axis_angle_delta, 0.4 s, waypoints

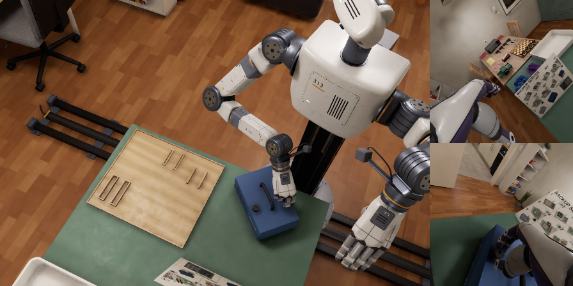R 306 34 114, 3 4 -100, 62 78 5, 17, tips 14 32 124, 23 64 125, 6 63 125, -10 41 57, -22 41 52. L 522 260 603, 0 0 -100, -100 0 0, 96, tips 15 12 123, 21 -106 124, 4 -106 125, -13 -107 122, -28 -104 102. Base. Camera 954 171 1487, -42 -30 -86, -62 79 3

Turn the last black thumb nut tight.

right position: -0.1 0.1 0.0; rotation: 0.00 0.00 1.00 19.1; gripper: 2.4; thumb: 0.0 -0.4 0.0; index: 0.0 0.4 0.0; middle: 0.0 0.5 0.0; ring: 0.0 0.0 0.1; little: 0.0 -0.1 0.1
left position: 0.0 -0.1 0.0; rotation: 0.99 -0.11 -0.11 0.1
base: 0.0 0.0 0.0
